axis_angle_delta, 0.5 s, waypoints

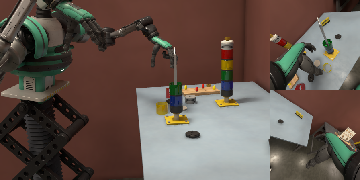R 379 -400 426, 0 1 -100, 100 0 0, 96, tips 15 -12 123, 21 106 124, 4 106 125, -13 107 122, -28 104 102. L 503 229 236, -4 -17 -99, -98 20 0, 82, tips 16 2 125, 24 -95 125, 6 -95 125, -10 -40 66, -21 -39 59. Base. Camera 780 -1393 580, -24 93 -27, 97 23 -6

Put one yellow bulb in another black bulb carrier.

right position: 0.1 0.0 0.1; rotation: -0.97 0.17 -0.15 0.3; thumb: 0.0 0.0 0.0; index: 0.0 0.0 0.0; ring: 0.0 0.0 0.0
left position: 0.8 3.3 -1.0; rotation: 0.64 -0.76 0.13 0.1; gripper: 6.1; thumb: -0.1 -1.1 0.0; index: 0.0 1.2 0.0; middle: 0.0 1.2 0.0; ring: 0.0 0.0 -0.1; little: 0.0 0.0 0.0
base: 0.0 0.0 0.0
